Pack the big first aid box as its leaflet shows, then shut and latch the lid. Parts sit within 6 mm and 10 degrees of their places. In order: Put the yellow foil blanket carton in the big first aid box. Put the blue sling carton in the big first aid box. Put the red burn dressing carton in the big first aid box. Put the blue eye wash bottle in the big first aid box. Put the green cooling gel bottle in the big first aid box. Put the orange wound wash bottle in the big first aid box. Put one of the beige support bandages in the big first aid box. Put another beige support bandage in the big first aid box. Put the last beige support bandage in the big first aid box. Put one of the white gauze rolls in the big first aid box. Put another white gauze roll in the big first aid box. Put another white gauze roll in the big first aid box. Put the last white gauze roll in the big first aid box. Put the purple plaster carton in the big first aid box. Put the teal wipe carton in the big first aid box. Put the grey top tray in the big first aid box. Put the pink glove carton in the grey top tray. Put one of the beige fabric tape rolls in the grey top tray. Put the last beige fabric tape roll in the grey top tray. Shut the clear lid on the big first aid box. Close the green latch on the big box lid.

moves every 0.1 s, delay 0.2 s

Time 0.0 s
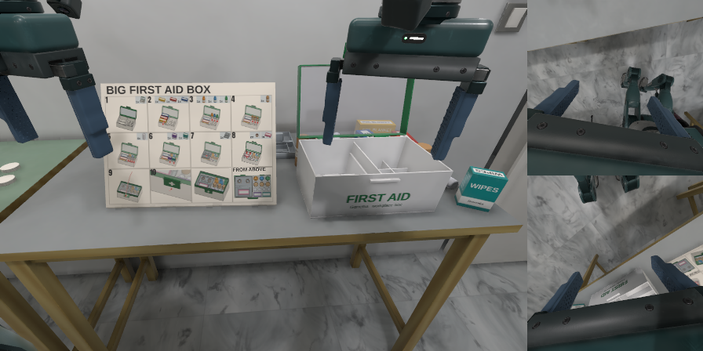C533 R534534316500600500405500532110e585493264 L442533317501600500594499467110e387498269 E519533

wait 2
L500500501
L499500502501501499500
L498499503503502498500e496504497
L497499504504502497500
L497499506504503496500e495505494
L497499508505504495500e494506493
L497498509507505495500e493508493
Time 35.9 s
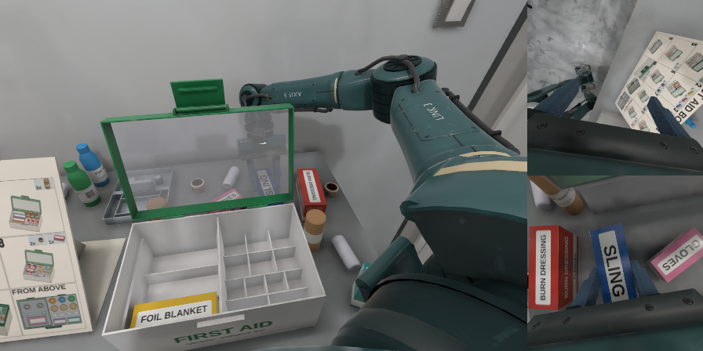C541 R502611363511589456403500477048e553540344 L372532254500600500468500595110e390494184 E461541

R505469504501501500500
R514460510502503499500e512481497
R524456516502505498500
R530453519502505498500
R533453518502505497500
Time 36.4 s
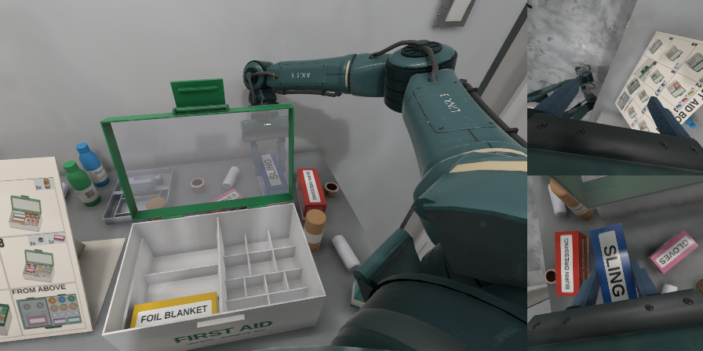C541 R505597366510590457402501480048e557535344 L372531254500600500468500595110e390494184 E461541

R533452516502505497500
R531451513502506498500
R530448509503506498500e514478491
R525447501504507497500e513466487
R520446493505508497500e513457482
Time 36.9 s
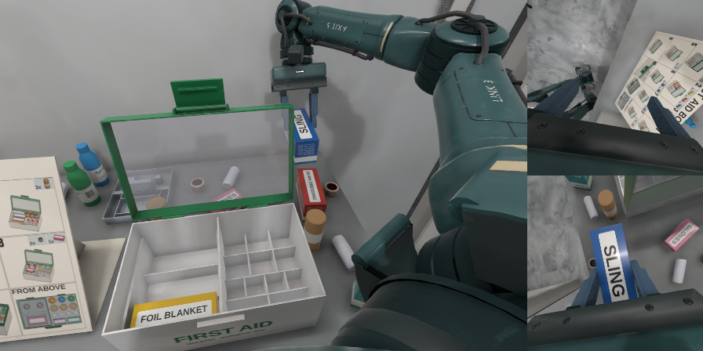C541 R522571374509591460401505490048e566527340 L372531254500600500468500595110e390494184 E461541

R511447483506508498500e515459478
R502450473507508498500e516465477
R493456464507508499500e516474479
R485463458507508499500e515483482
R477470454507508500500e511492489
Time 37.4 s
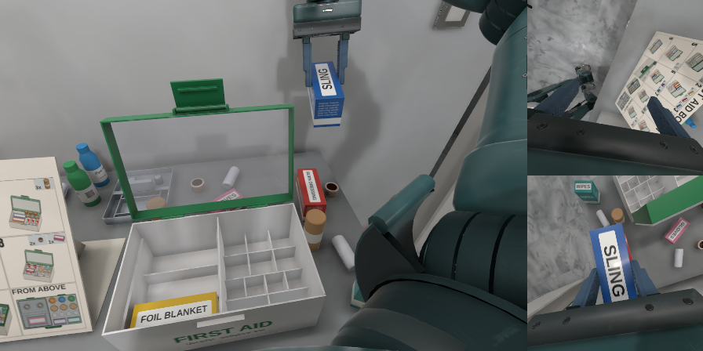C541 R528545366508595469401510505048e574508331 L372531254500600500468500595110e390494184 E461541

R473477453506507500500e505499496
R470483453506506501500e500500500
R468487452506506501500e495497501
R466490451506506501500
R465493451506506501500
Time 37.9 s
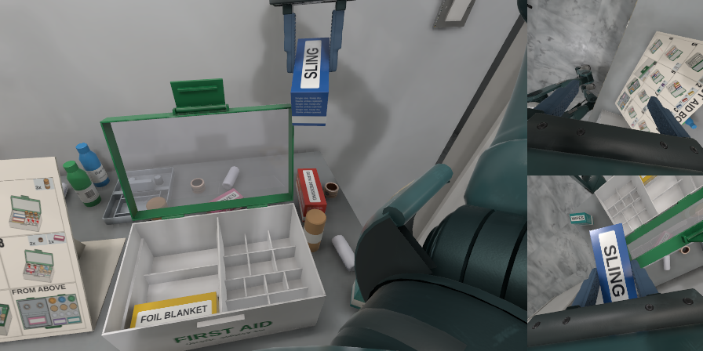C541 R516532342505598481402509519048e578504325 L372531254500600500468500595110e390494183 E461541

R464497452506506502500e484476492
R463501452507506502500e479477494
R463509454507506502500e476481498
R466519460507506502500
R475533471505505503500
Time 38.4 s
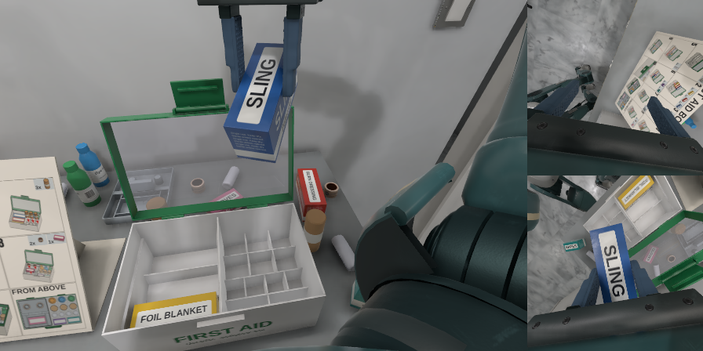C541 R498530317503600494405504531048e571494323 L372531254500600500468500595110e390494184 E461541

R487548485e491503506
R496558496e496512512
R499560500e495515514
R500554500500500500500e493514513
R500541500e492510510
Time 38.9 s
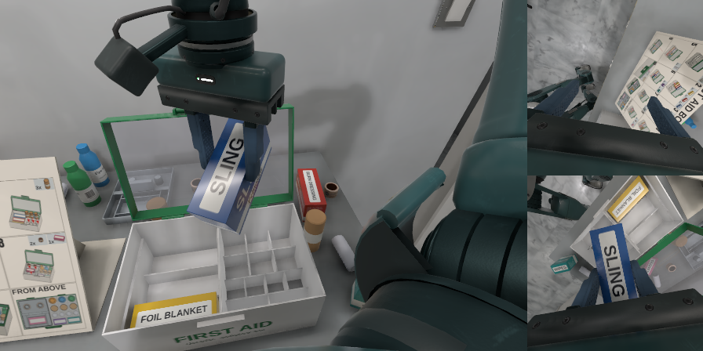C541 R490552308500600500407500536048e563492324 L372531254500600500468500595110e390494183 E461541

R500525500
R500512500
hold
hold
hold
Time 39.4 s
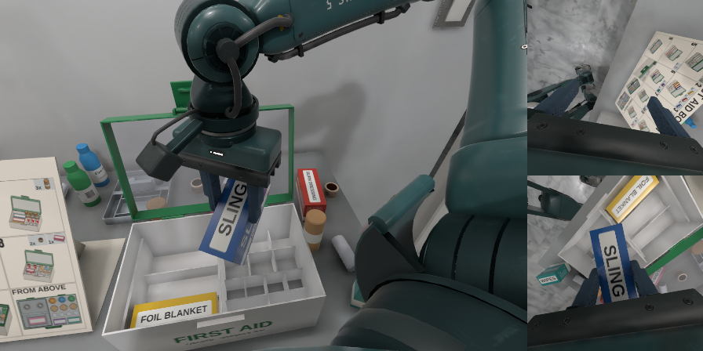C541 R490568308500600500407500536048e560497329 L372531254500600500468500595110e390494183 E461541

B500501497
B500503489
B501506478
B502509466
B503511455
B504514445
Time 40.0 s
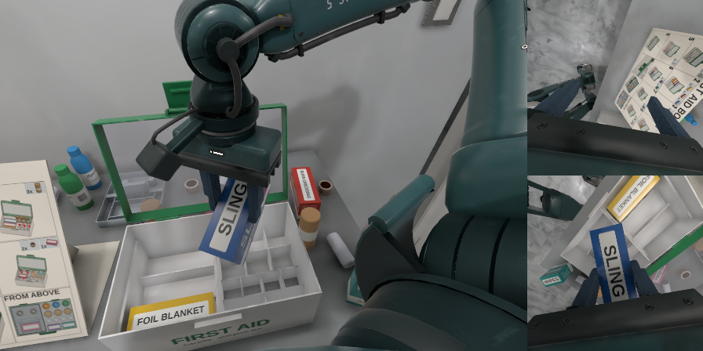C541 R490568308500600500407500536048e559497330 L372531254500600500468500595110e391494182 E461541

B504516436
B505518429
B505519423
B506520420
B505520420
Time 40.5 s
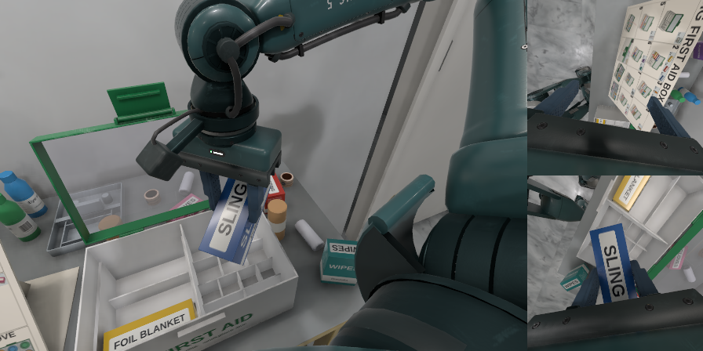C541 R490568308500600500407500536048e558497331 L372531254500600500468500595110e392494181 E461541

B505520420
B505520422
B506519426
B505517432
B504515440
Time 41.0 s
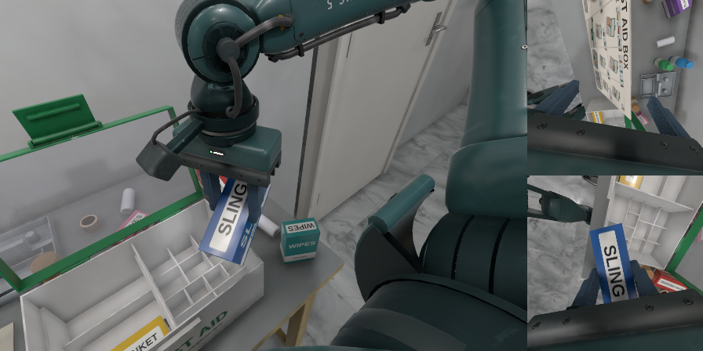C541 R490568308500600500407500536048e560497329 L372531254500600500468500595110e390494184 E461541

B503513448
B502510459
B502507470
B501505482
hold
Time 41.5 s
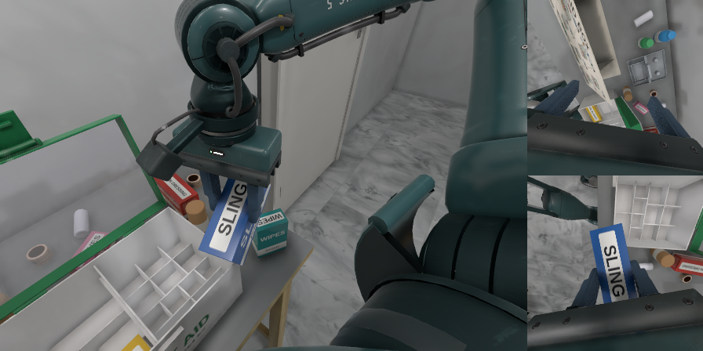C541 R490568308500600500407500536048e559497330 L372532254500600500468500595110e391494183 E461541

hold
hold
hold
hold
hold
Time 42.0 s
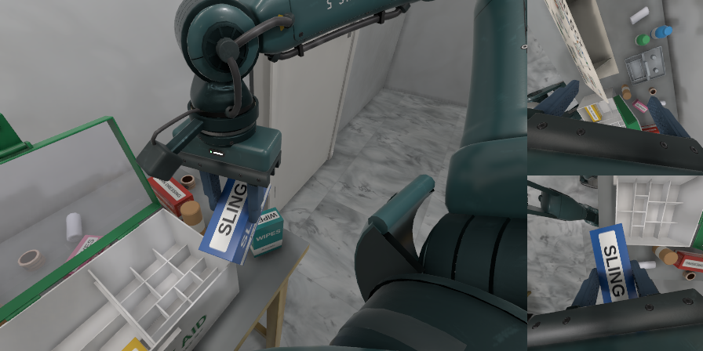C541 R490568308500600500407500536048e560497329 L372531254500600500468500595110e390494184 E461541

R500499500 L500499500
R500494500e500494500 L500494500e500494500
R500485500e500485500 L500485500e500485500
R500477500e500478500 L500477500e500478500
R500473500e501476499 L500473500e501476501
R500473500e501477499 L500474500e501477501
R500477500e500479500 L500477500e500478500
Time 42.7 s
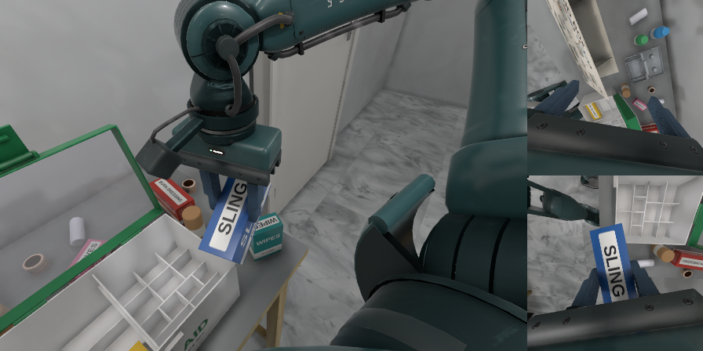C541 R490567308500600500407500536048e560497329 L372531254500600500468500595110e390494184 E461541

R500481500e499479501 L500481500e500479499
R500486500e498480501 L500486500e499481498
R500493500
hold
R500500500
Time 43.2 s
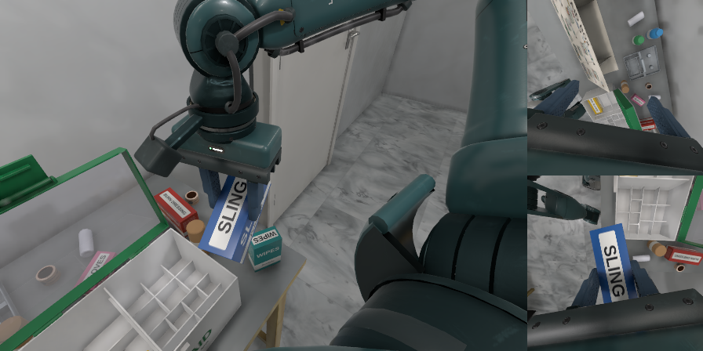C541 R490567308500600500407500536048e560497329 L372531255500600500468500595110e390494184 E461541

hold
hold
E503500
E519502
E547505
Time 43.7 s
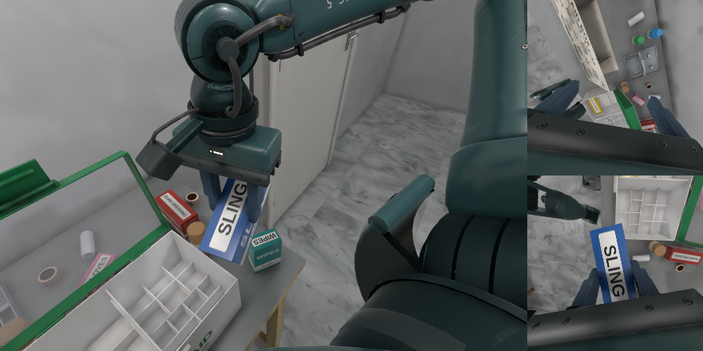C541 R490568308500600500407500536048e560497329 L372531255500600500468500595110e390494184 E461541

E581508
E613511
E635513
E644514
E639514
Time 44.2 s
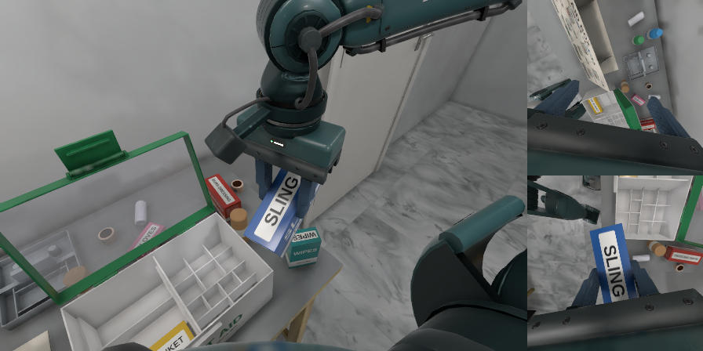C542 R512567307500600500420500560048e585496309 L384531288500600500494500600110e382494215 E477543

E620512
E590509
E554506
hold
hold
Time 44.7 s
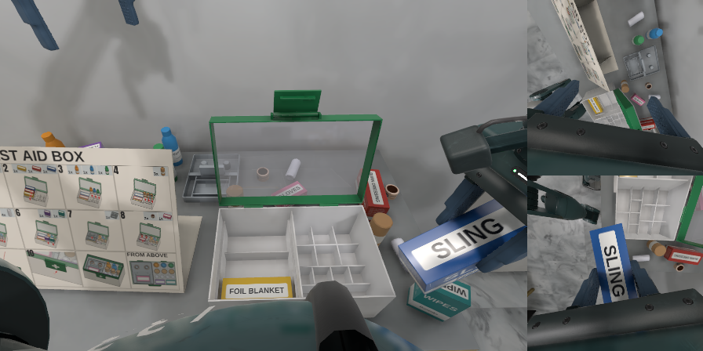C546 R559566282500600500476500597048e617495238 L448529348500600500559500581110e400492293 E516546

hold
hold
hold
hold
R489505508501501502500
R477511517502502504500
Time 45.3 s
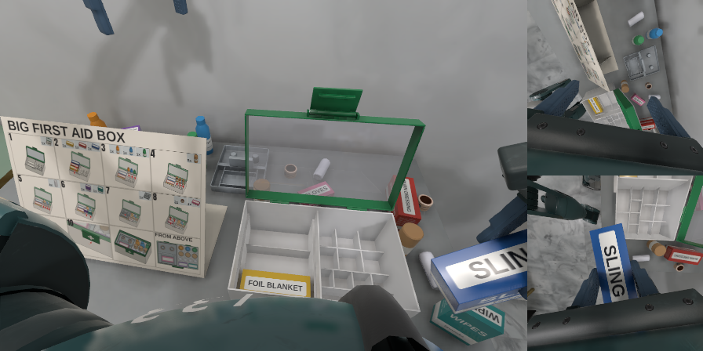C547 R564566277500600500485500599048e617494227 L459529352500600500566500575110e406492302 E521547

R467516525504503506500
R460518530505504508500e482496538
R456520532506504510500e479498540
R455520533506505511500e480503539
R456520533506505512500e481508537
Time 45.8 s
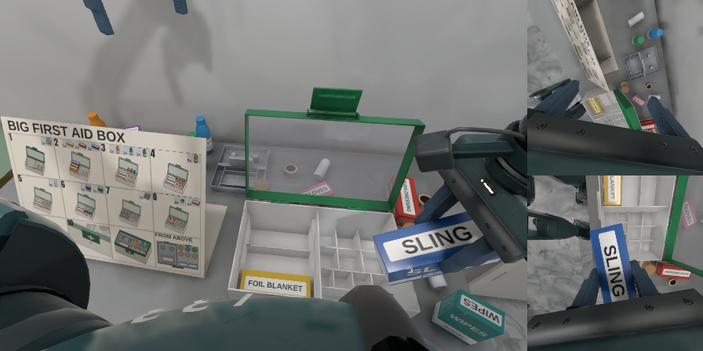C547 R549573288491599505490494599048e612493240 L459529352500600500566500575110e406492302 E521547

R456520534506505513500e480510536
R456519533506505513500
R456519533506506513500
R457518532506505512500
R459518531505504511500
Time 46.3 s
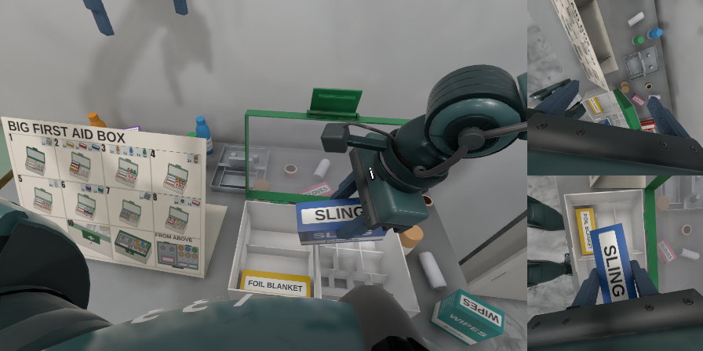C547 R526583305471594516501484599048e601497260 L459529352500600500566500575110e406492302 E521547

R466515525504503509500
R475511519503503506500
R487505511502502504500
R495501504
hold
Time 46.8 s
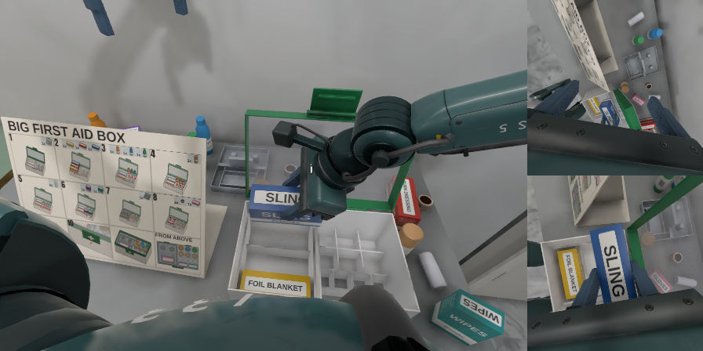C547 R508591318458588524511478597048e589504274 L459529352500600500566500575110e406492302 E521547

hold
R499511501e493501504
R498524502500499499500
R499537502
R500542501
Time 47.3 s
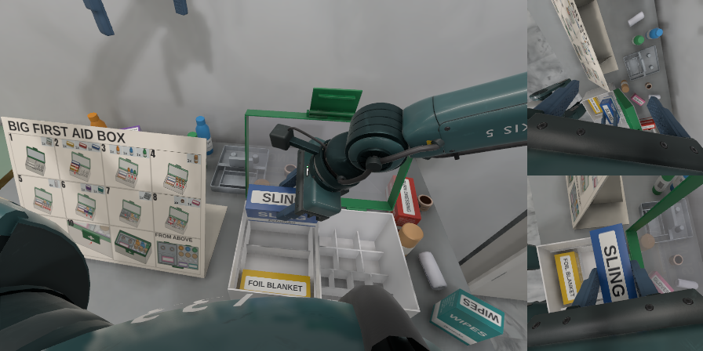C547 R507594318457587525511478597048e588505275 L459529352500600500566500575110e406492302 E521547

R500539500e492523513
R500532500e500529510
R501527501e506532507
R501523501e509530504
R500520502
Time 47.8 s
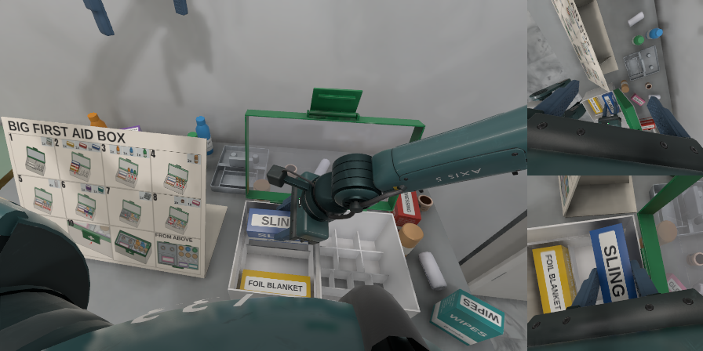C547 R507613319458587524510478597048e583516282 L459529352500600500566500575110e406492302 E521547

R500518502
R500511501
hold
hold
hold
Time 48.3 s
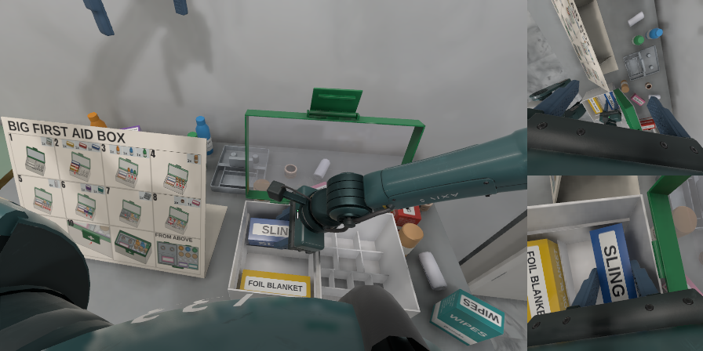C547 R507622320458587525511478597048e585527284 L459529352500600500566500575110e406492302 E521547

R500500500500500500510
R500500500500500500505
hold
hold
R500495500
R500487500
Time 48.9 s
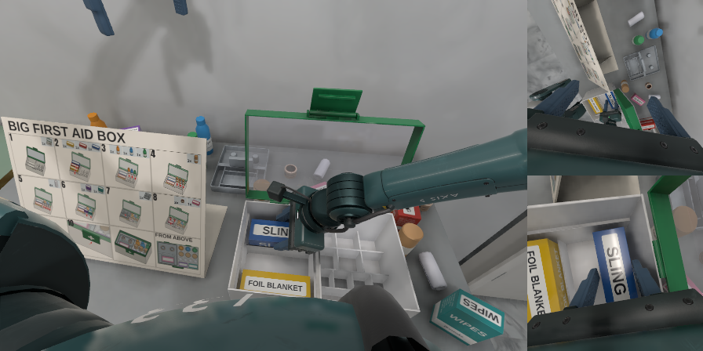C547 R507622320458587525511478597053e585527284 L459529352500600500566500575110e406492302 E521547

R500476500
R500466501
R500457501e505471490
R500452500499501500500
R505451495496507500500
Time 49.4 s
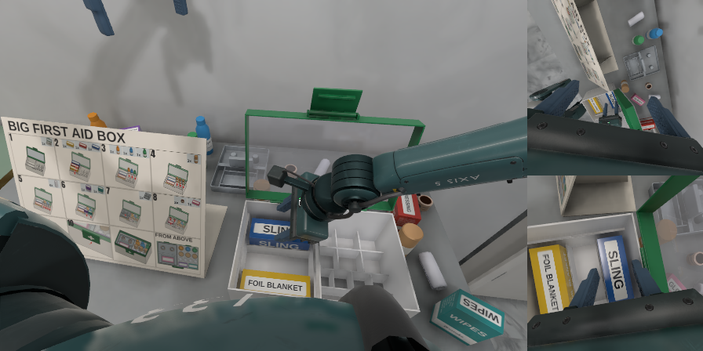C547 R507610320458587525511478597053e586521282 L459529352500600500566500575110e406492302 E521547

R513455489490516500500
R523458484487522500500
R530463482486523500500
R537466484487524499500e521476469
R541469488487524498500e520480469
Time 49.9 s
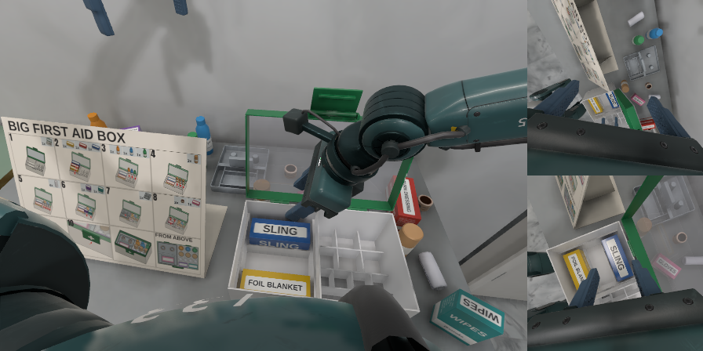C547 R514587315464591522533491594053e593506273 L459529352500600500566500575110e406492302 E521547

R544471494488525498500e520485470
R546473499489524498500e518490473
R549475506489525497500e514491476
R550477511490525497500e510493481
R549479517491524497500e505495488
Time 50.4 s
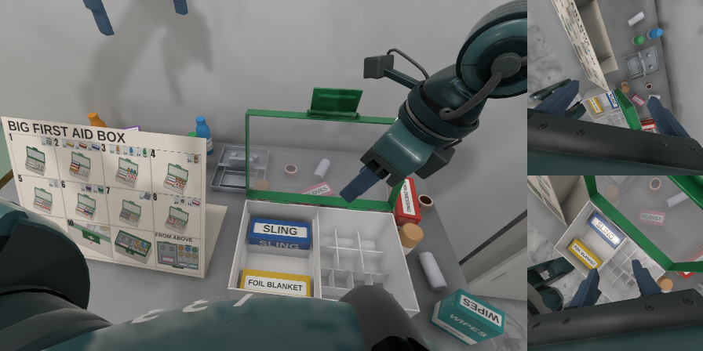C547 R536571311474595515569507572053e604496257 L459529352500600500566500575110e406492302 E521547

R548481521491524497500
R547484525492523496500
R546487529493523495500
R545489533494523495500
R544492536494523495500
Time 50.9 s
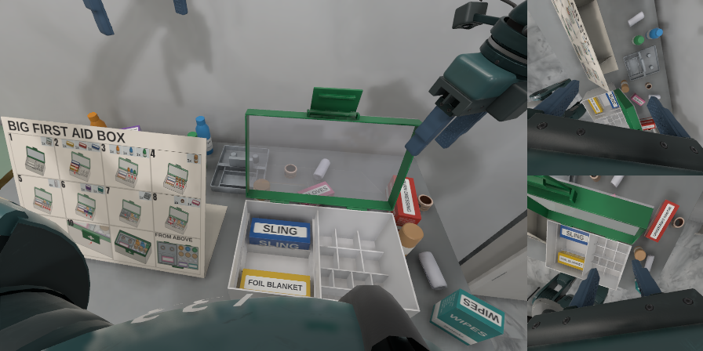C547 R561560321485598509593512534053e606494251 L459529352500600500566500575110e406492302 E521547

R541496538495523495500
R539502540495524494500e481517533
R532514535496522494500e483523532
R522531525497519494500e491528526
R513546515499514495500e499528518
